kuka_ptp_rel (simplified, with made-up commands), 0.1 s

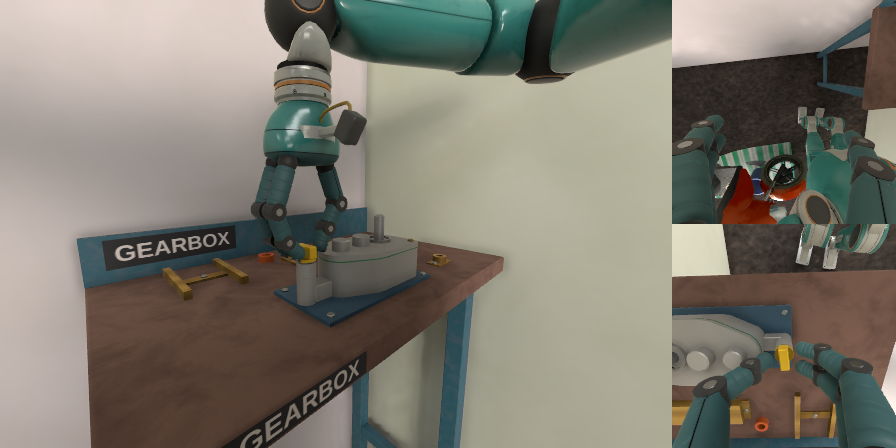R joints 109 76 -70 122 98 -89 -29, 436 -193 79, 0 0 -100, -18 98 0, 24, tips 0 -21 145, 12 20 146, -12 20 146. L joints 37 139 16 100 -38 102 -61, 366 328 345, 0 0 -100, 0 -100 0, 126, tips 0 75 145, 12 -74 147, -12 -74 147. Torso joints 370. Base. Head -34 10. Camera 170 -52 150, 81 -56 -17, -57 -82 0

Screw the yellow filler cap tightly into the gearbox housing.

R: GRIP(15.8)
R: SET_thumb({thumb_x 0.0, thumb_y 1.4, thumb_z 0.0})
R: SET_index({index_x 0.0, index_y -1.2, index_z 0.0})
R: SET_middle({middle_x 0.0, middle_y -1.4, middle_z 0.0})
